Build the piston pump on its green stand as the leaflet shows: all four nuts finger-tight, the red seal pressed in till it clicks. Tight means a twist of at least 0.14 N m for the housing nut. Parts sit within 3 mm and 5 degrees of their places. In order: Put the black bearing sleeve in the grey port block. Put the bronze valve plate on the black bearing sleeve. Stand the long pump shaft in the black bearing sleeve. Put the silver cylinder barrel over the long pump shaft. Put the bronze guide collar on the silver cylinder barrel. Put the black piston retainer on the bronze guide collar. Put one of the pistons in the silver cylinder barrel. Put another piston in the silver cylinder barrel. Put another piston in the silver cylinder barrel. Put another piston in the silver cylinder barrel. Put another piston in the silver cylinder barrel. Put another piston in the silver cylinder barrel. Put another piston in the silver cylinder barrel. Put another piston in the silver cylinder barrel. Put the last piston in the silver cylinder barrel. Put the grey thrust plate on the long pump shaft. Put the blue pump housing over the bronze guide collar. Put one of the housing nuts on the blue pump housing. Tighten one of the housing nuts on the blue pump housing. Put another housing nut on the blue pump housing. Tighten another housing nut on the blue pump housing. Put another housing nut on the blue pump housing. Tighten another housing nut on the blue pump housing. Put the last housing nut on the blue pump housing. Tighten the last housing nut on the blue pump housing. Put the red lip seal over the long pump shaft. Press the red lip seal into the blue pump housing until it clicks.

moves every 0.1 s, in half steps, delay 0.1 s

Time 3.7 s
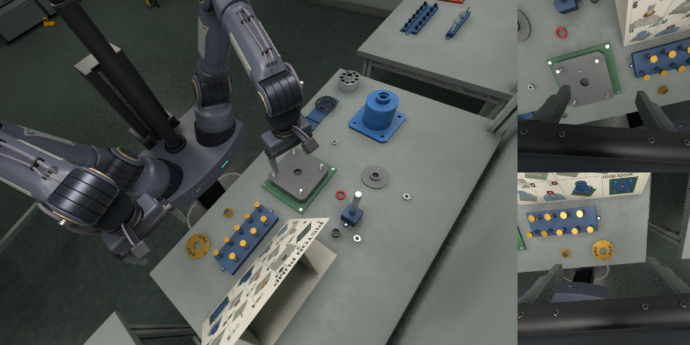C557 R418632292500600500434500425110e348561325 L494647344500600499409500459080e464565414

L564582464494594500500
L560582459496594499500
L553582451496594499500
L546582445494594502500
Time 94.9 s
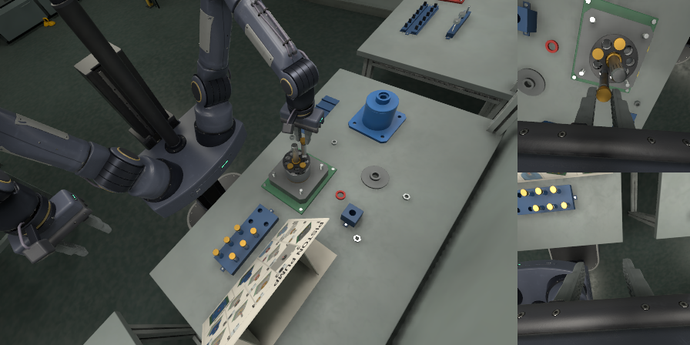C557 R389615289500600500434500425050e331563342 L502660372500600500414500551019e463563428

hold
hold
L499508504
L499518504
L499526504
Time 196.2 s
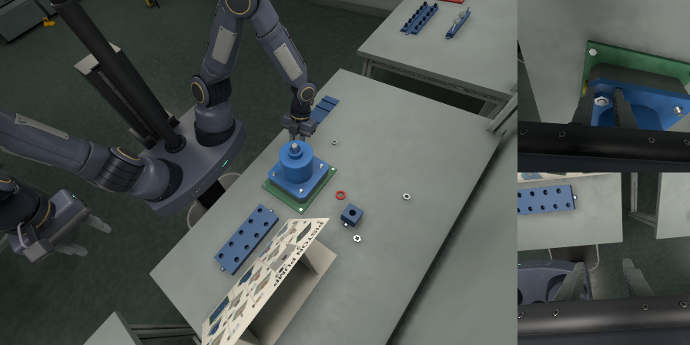C557 R389615289500600500434500425050e331563342 L495696392481594471584500445024e475570418

L471498466
L482498468
L506500487
L526500514
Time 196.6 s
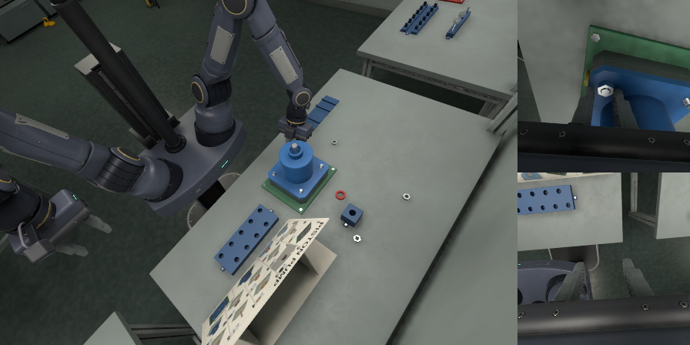C557 R389615289500600500434500425050e331563342 L492696387481594472583500445024e474569417

L527498533
L517498534
L494500519
L473500491
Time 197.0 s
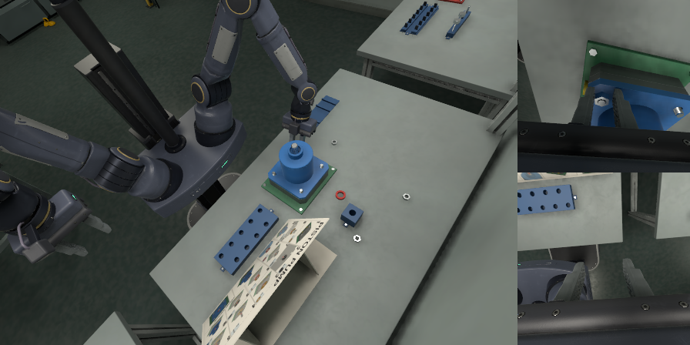C557 R389615289500600500434500425050e331563342 L495696392481594471584500445024e476570418

L468498465
L476498468
L492500484501498502500
L508500505500486500500
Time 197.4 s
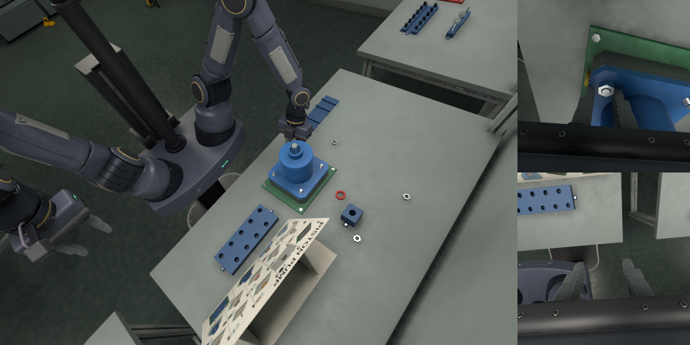C557 R389615289500600500434500425050e331562342 L491696387481594472584500446024e474569417

L514498516500476500500
L507498514500482500500
L502500506500492500500
hold
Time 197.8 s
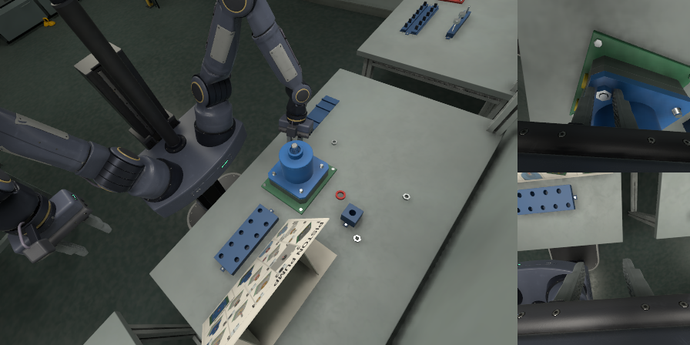C557 R389615289500600500434500425050e331562342 L493696389485594470590500456024e474569418

L499498503500500500485
L499498503
hold
hold
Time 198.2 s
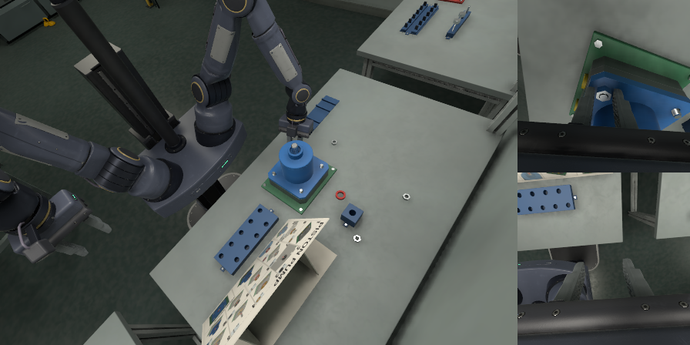C557 R389615289500600500434500425050e331562342 L494696389485594470590500456023e474569418

hold
hold
L500500500500500500500
L500500500500510500500
L498500501500520500500
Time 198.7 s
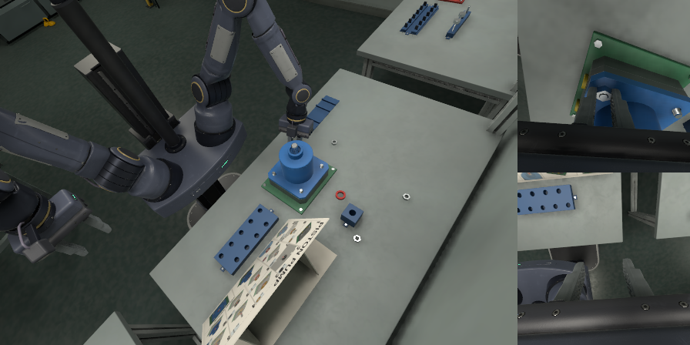C557 R389615289500600500434500425050e331562342 L493696389484594470589500455018e474569418

L499500503500526500500
L499500503499528498500
L499500503499518498500
hold
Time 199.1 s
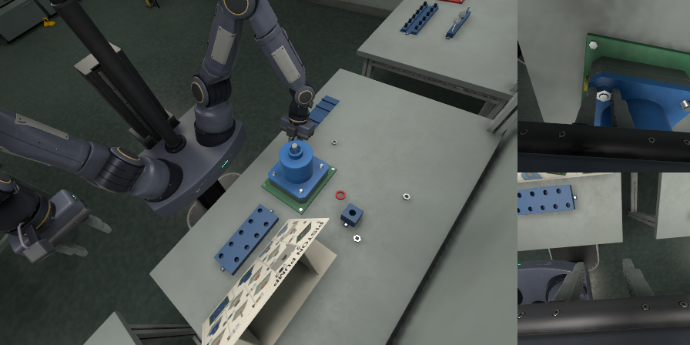C557 R389615289500600500434500425050e331562342 L493696389480594473580500441018e475570417

L500500500500504500500
hold
hold
L500500500500504500515
L501500502500504500512
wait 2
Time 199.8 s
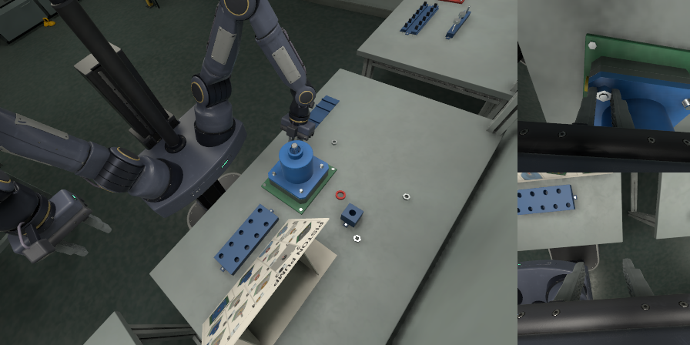C557 R389615289500600500434500425050e331562342 L493696389479594473580501439018e475570417

L498498501
hold
hold
hold
L516476514500498500500
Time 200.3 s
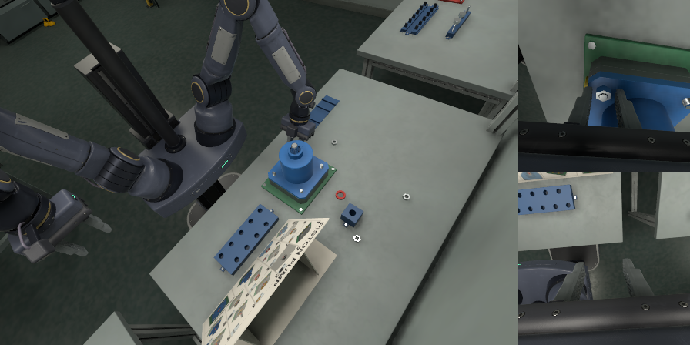C557 R389615289500600500434500425050e331563342 L493696389479594474579500439030e475570417

L536452523500496500508
L561446516500492500500
L580452497500488500500
L590470474500484500500
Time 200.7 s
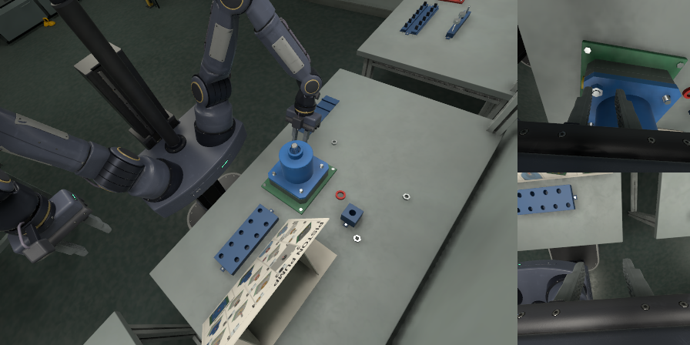C557 R389615289500600500434500425050e331563342 L501688392480594473581500441030e472568420

L592486454500482500500
L587500441500482500500
L582508434499480498500e538542441
L575514426499480498500e533544439
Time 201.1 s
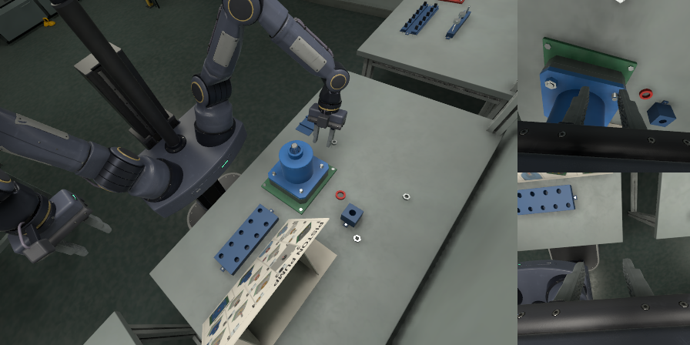C557 R389615289500600500434500425050e331563342 L520685384483594471587501451038e478573413

L565514421499480498500e530544442
L553514413497480499500e522542443
L542514406497478499500e515542441
L530516400499478498500e506540440
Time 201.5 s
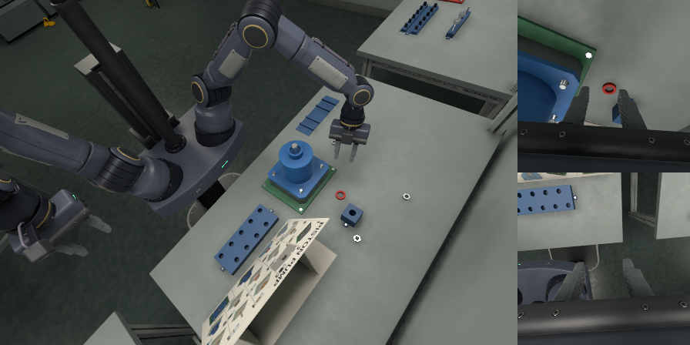C557 R389615289500600500434500425050e331562342 L537688364488594468594501467038e485585396

L516514398499480498500
L506512398499480498500
L499512396499480498500
L490512397499482498500
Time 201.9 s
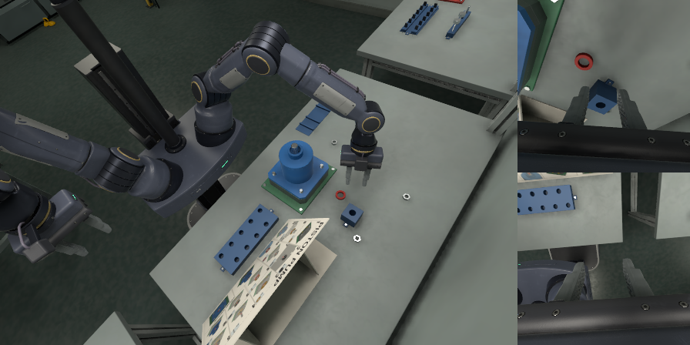C557 R389615289500600500434500425050e331563342 L540691342493594467598501482038e484592384

L486514397499484498500
L488516402499484498500
L489518410498484501500
L490520425498486501500
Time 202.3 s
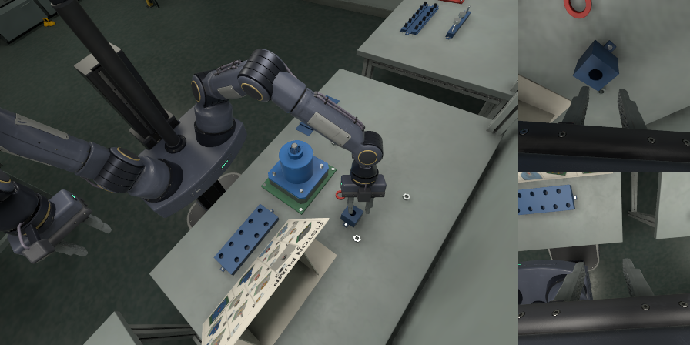C557 R389615289500600500434500425050e331563342 L538695322497594467600500492038e481599374

L492522441499490498500
L494518466499494498500
L496516484
L499510496
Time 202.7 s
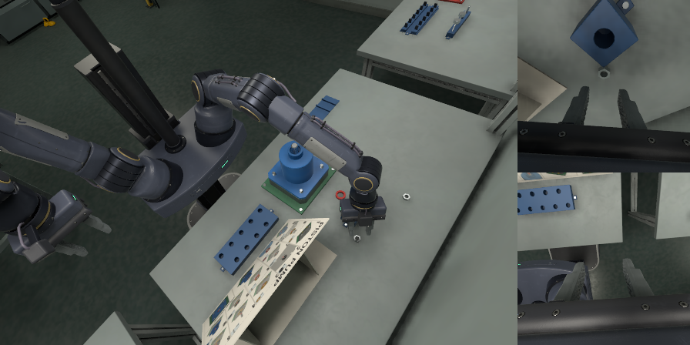C557 R389615289500600500434500425050e331563342 L536699309500594467600500500038e479607367

hold
hold
hold
hold
L501516502
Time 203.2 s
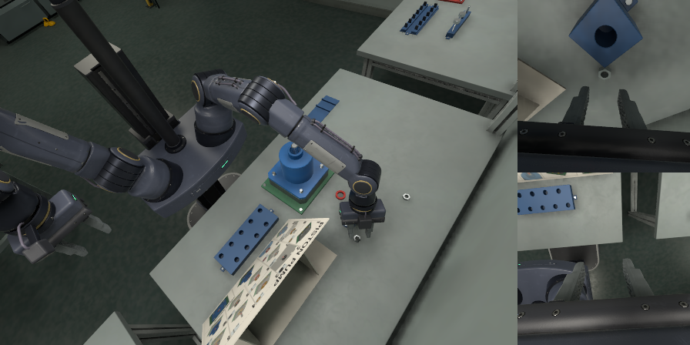C557 R389615289500600500434500425050e331563342 L536701308500594466600500501038e479608367

L501534502
L499542504
L499538503
L499530504
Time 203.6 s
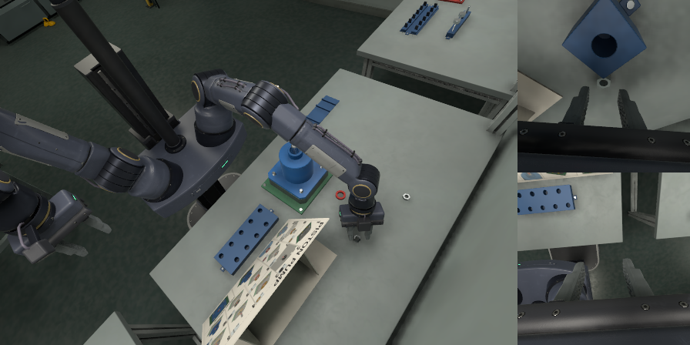C557 R389615289500600500434500425050e331563342 L537708308500594466600500500038e481613366

L499520504
L499508503
hold
L498498501500498500470
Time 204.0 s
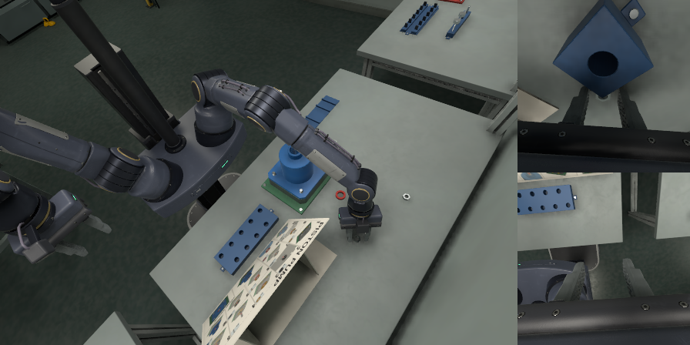C557 R389615289500600500434500425050e331563342 L537712309500594466600500501038e481614366

hold
hold
hold
hold
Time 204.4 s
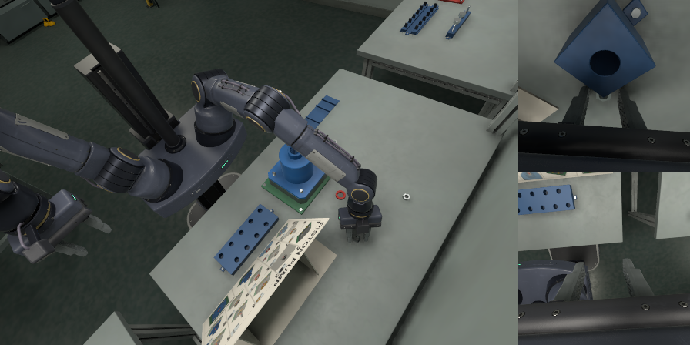C557 R389615289500600500434500425050e331563342 L536712308500594466600500501032e481614365

hold
hold
hold
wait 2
L498464505498504501500
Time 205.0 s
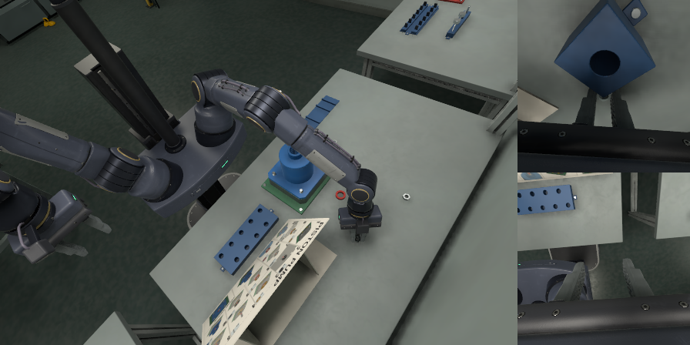C557 R389615289500600500434500425050e331563342 L536712308500594466600500501018e481614365

L495428510498512501500
L487408528500534500500
L477412547502558499500
L470428564500580500500e511452543
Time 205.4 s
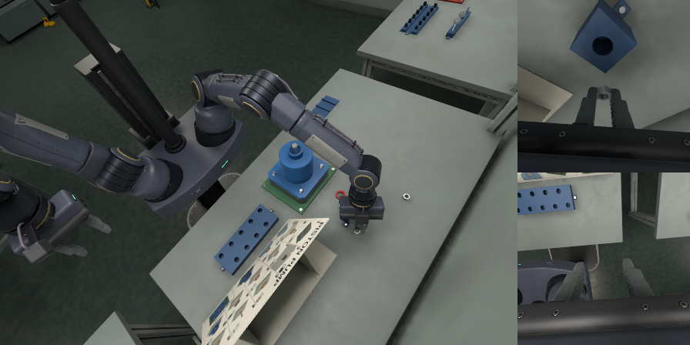C557 R389615289500600500434500425050e331563342 L535697312495594466599500484018e481606369

L465454574501590502500
L460472578501598502500
L455482576501598502500
L452486568501596502500
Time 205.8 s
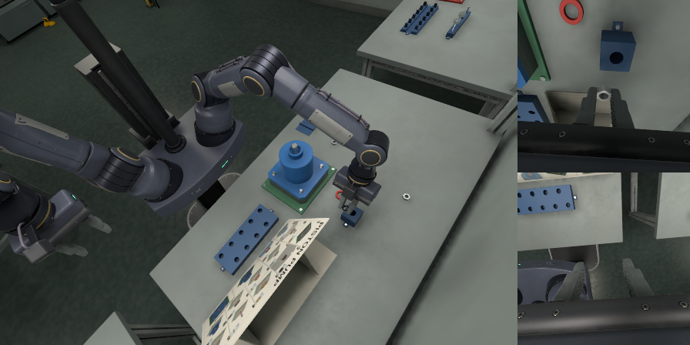C557 R389615289500600500434500425050e331563342 L526687329473594479560499420018e483595380

L448484561502596499500
L441484555502598499500
L436484547503598501500
L433486539501596502500
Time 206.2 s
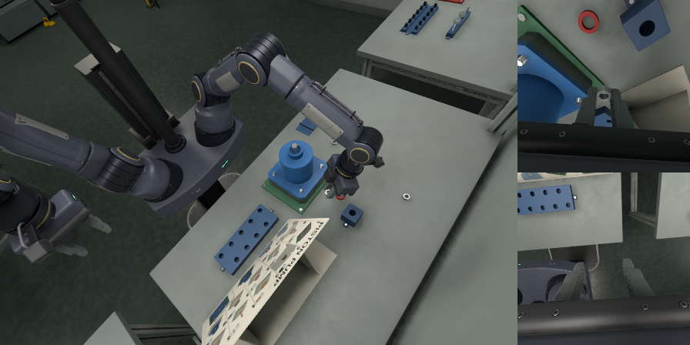C557 R389615289500600500434500425050e331563342 L515685339467594499503500400018e482591382

L432490535500594500500
L437500531502586499500
L445510524502574499500
L460524519501556502500
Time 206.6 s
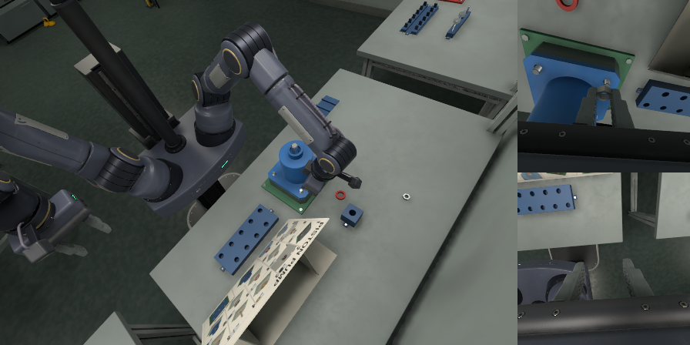C557 R389615289500600500434500425050e331563342 L502684346473594520441500420018e475585383

L472534512501538502500
L484536508500522500500
L491528505
L497514503500502500500
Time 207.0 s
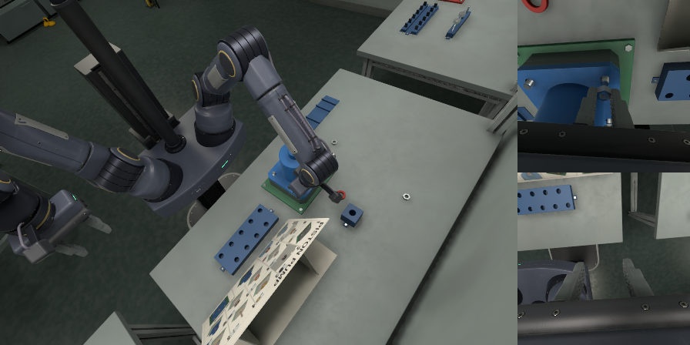C557 R389615289500600500434500425050e331563342 L496691348479594527422500437018e473585380

hold
hold
hold
L501510502
L500520500500504500500e498510488
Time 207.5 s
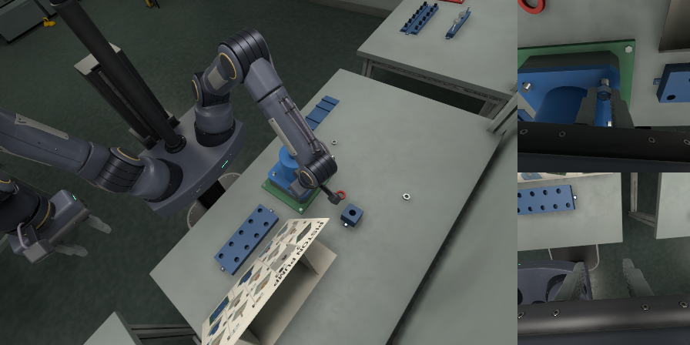C557 R389615289500600500434500425050e331563342 L496692348478594527422500437018e473585380

L500516500500522500500
L501504502499540498500
L501502502497548499500
L501502502498546501500
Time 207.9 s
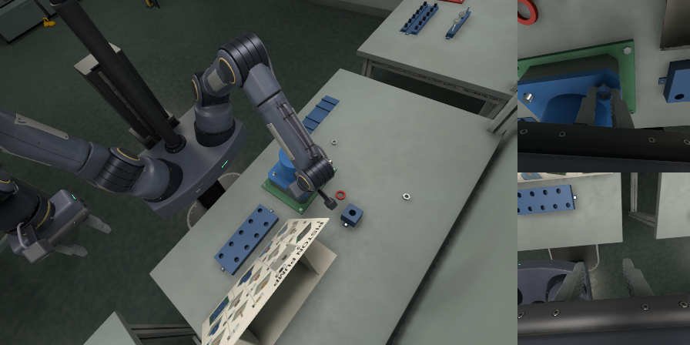C557 R389615289500600500434500425050e331563342 L496694348483594530414500450018e472587378

L501502502500536500500
L501502502500524500500
L501502502498512501500
hold
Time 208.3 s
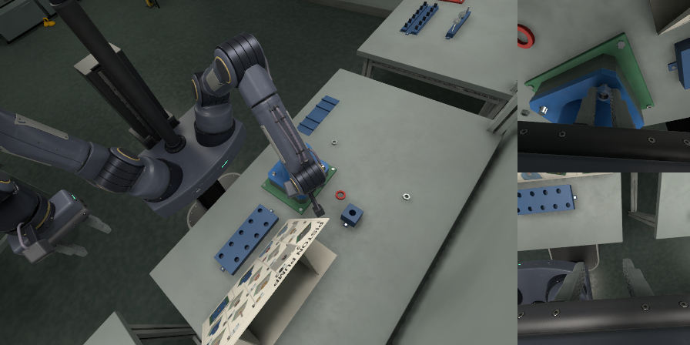C557 R389615289500600500434500425050e331563342 L496694348491594533403500474018e471586377

hold
L501502502500500500514
L501502502500500500506
hold
hold
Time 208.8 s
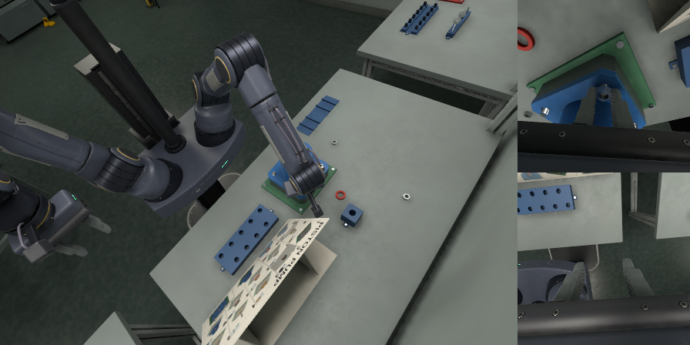C557 R389615289500600500434500425050e331563342 L497695348492594533403500476027e471586377

L495502508500488500500
L489506521500466500500
L487506522498460501500
L486502509497478499500
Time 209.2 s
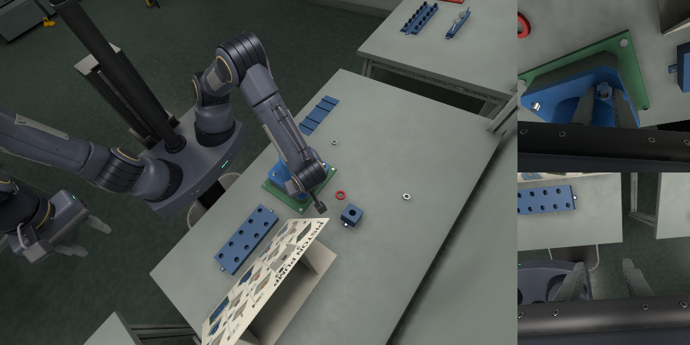C557 R389615289500600500434500425050e331563342 L495696350487594532408500461024e472586378

L495500487
L510498462
L518498457
L523498481
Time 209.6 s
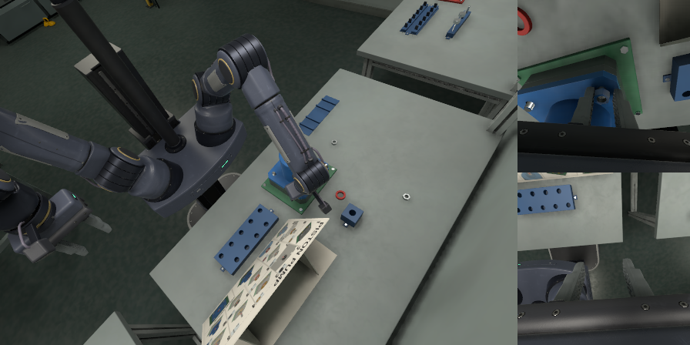C557 R389615289500600500434500425050e331563342 L497696346485594531410501456024e473589376

L510498511
L493500541
L480500544
L477498525
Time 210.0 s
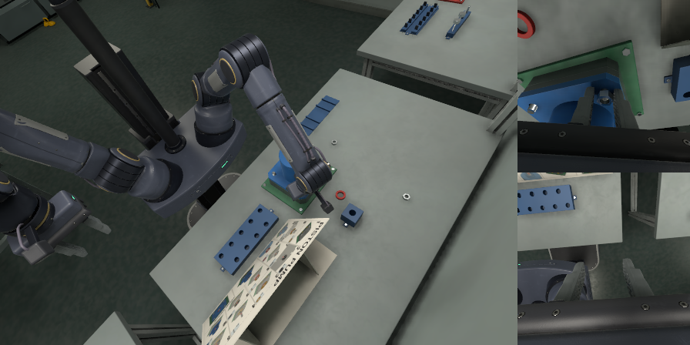C557 R388615289500600500434500425050e331563342 L496696349485594530410500456024e473587378

L486498490
L507498461
L521500458
L522500479
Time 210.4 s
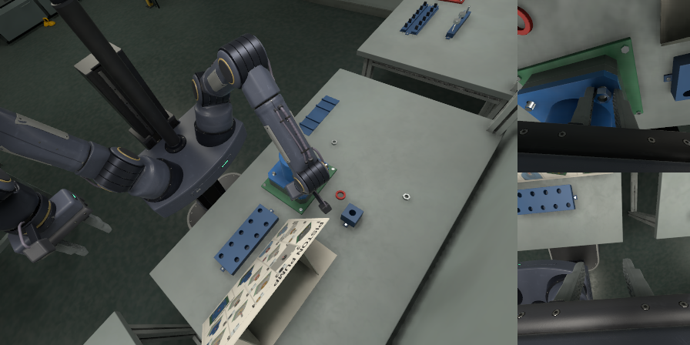C557 R389615289500600500434500425050e331563342 L496696347486594531410501456024e472587377

L512498515
L493498541
L480498544
L477498525
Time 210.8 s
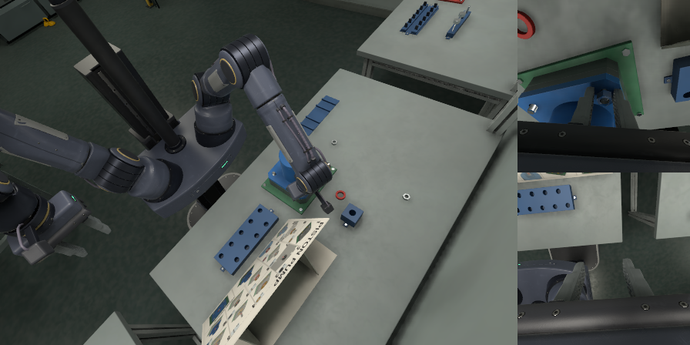C557 R388615289500600500434500425050e331563342 L496696350485594530410500456024e473586379

L489498493
L508498463
L517498460
L521500482
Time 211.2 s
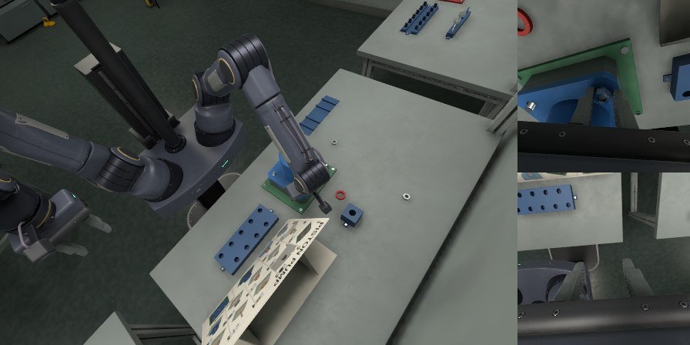C557 R389615289500600500434500425050e331563342 L497696347485594531410501456025e472587377

L511500513
L493498541500500500500
L480498544
L477498525
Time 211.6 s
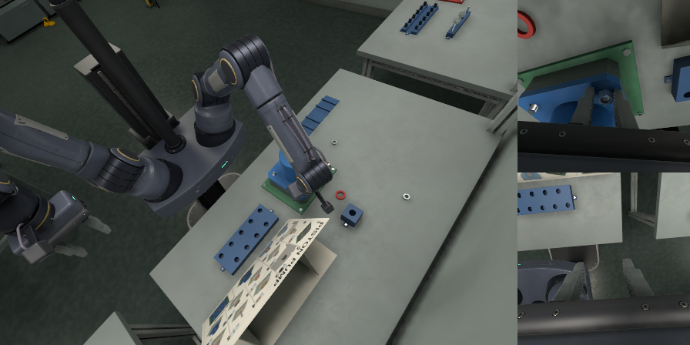C557 R388615289500600500434500425050e331563342 L496696350485594530410500456024e473586379

L489500493
L505500462
L519500459
L520498480
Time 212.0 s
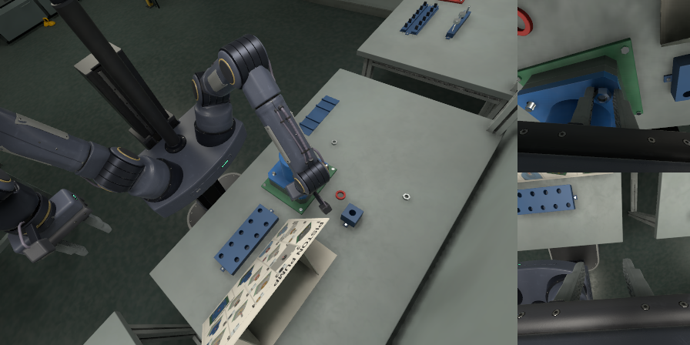C557 R389615289500600500434500425050e331563342 L496696346485594531410501456024e473587377

L512498515
L492498541e495480515
L480498545e488476515
L477498525
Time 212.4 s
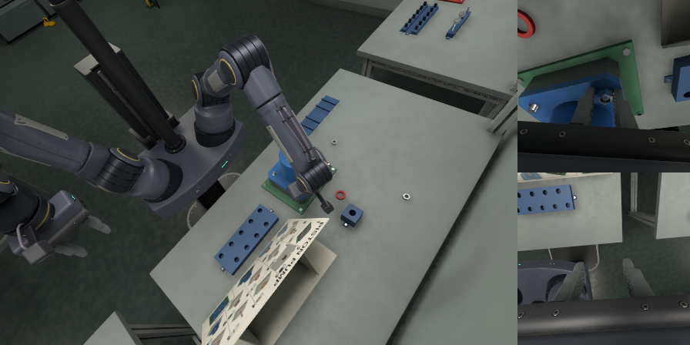C557 R388615289500600500434500425050e331562342 L496696349485594530410500456025e473587377

L489498493
L507500461
L519500459
L520498480
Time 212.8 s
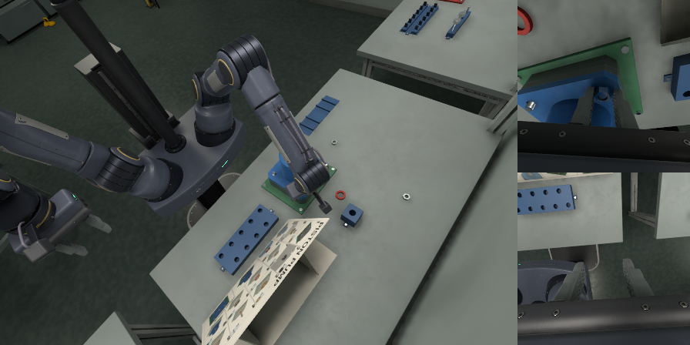C557 R389615289500600500434500425050e331562342 L496696346485594531410500456024e472587377

L512498515
L493498541
L480500544
L477500525
